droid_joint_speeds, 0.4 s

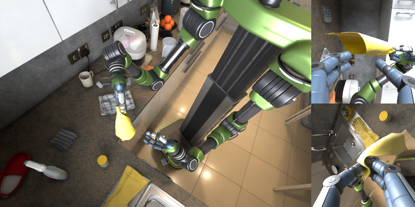R joints 2 30 119 69 -94 146, 578 -62 1328, 23 54 -81, -20 -79 -59, 0, tips 0 -4 145, 12 3 146, -12 4 147. L joints 4 -10 107 132 -66 73, 516 58 1202, 55 -83 3, -6 -1 100, 46, tips 0 32 145, 12 -31 147, -12 -31 147. Torso joints 756. Base. Camera 678 267 1903, -35 -42 -84, -84 53 9

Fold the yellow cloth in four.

[-0.10, -0.08, 0.12, -0.38, 0.17, 0.14, 1.00, 0.000, 0.000, 0.000, 0.000, 0.000, 0.000, 0.000, 0.000, 0.000, -0.08, -0.01, -0.02, 0.11, 0.11, -0.16, 0.63, 0.000, 0.000, 0.000, 0.000, 0.000, 0.000, 0.000, 0.000, 0.000, 0.000, 0.000, 0.000, 0.000]
